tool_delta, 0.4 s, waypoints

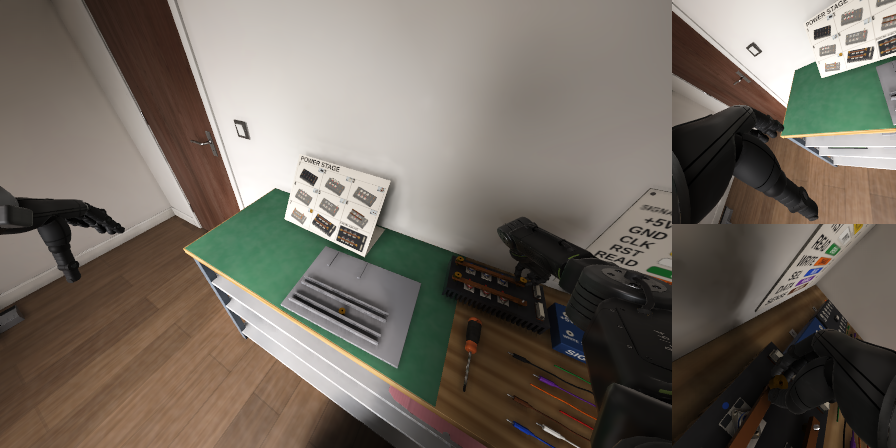R 580 581 415, 1 100 0, 93 -1 -36, 13, tips 11 26 104, 21 50 105, 5 53 105, -8 36 47, -18 35 42. L -377 259 241, 0 100 0, 13 0 -99, 81, tips 13 10 103, 18 -89 104, 3 -90 105, -11 -90 102, -24 -88 86. Base. Camera 664, 0 65 76, 100 0 0

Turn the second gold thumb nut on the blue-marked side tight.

R501499500501500449505t500498500i500503500m500503501r500499500l500500500 L500500500 B500500500
